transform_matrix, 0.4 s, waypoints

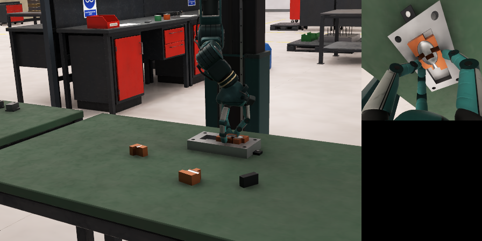R 297 183 46, 2 -2 -100, 52 -86 3, 32, tips 0 -9 152, 47 27 154, -8 5 152. Base. Camera 1630 840 497, -82 -52 -26, -52 85 -4
matrix: 0.856 0.517 0.020 0.297 0.517 -0.856 -0.020 0.183 0.007 0.028 -1.000 0.046; gripper: 0.032; thumb: 0.000 -0.009 0.152; index: 0.047 0.027 0.154; middle: -0.008 0.005 0.152
base: 0.000 0.000 0.000

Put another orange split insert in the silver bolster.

matrix: 0.856 0.517 0.022 0.297 0.518 -0.855 -0.020 0.194 0.008 0.029 -1.000 0.047; gripper: 0.017; thumb: 0.000 -0.005 0.151; index: 0.028 0.016 0.151; middle: -0.002 0.001 0.149
